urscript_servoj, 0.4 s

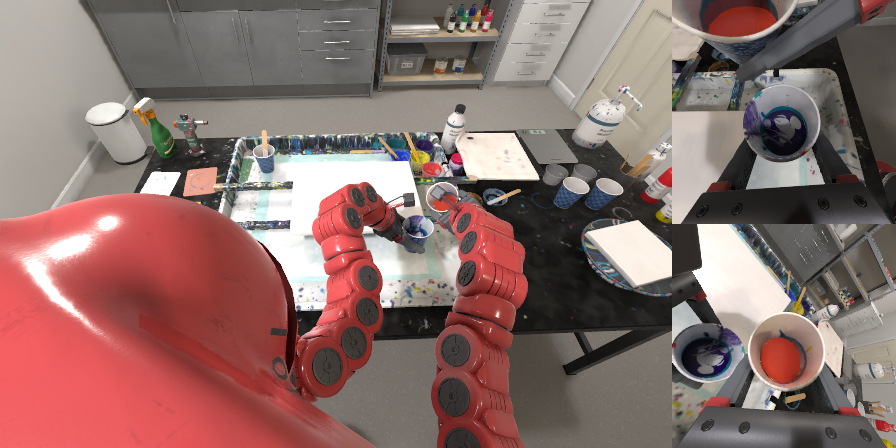R joints 7 13 -30 15 -27 -20 113, 717 221 234, 63 53 -57, 76 -27 59, 61. L joints 53 6 -30 24 -14 -37 100, 646 235 140, 54 -46 -71, -65 -76 0, 59. Torso joints 716. Camera 140 53 817, 46 43 -78, 68 -73 0
servoj([0.1306, 0.2320, -0.5274, 0.2631, -0.4659, -0.3448, 1.9664]) # right
rq_move(62) # right
servoj([0.9181, 0.1078, -0.5257, 0.4223, -0.2414, -0.6491, 1.7415]) # left
rq_move(68) # left
set_torso([0.716])

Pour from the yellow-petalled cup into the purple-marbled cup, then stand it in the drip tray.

servoj([-0.0081, 0.1798, -0.5237, 0.3113, -0.6052, -0.2873, 1.7746]) # right
rq_move(67) # right
servoj([0.9144, 0.1073, -0.5256, 0.4249, -0.2428, -0.6508, 1.7407]) # left
rq_move(72) # left
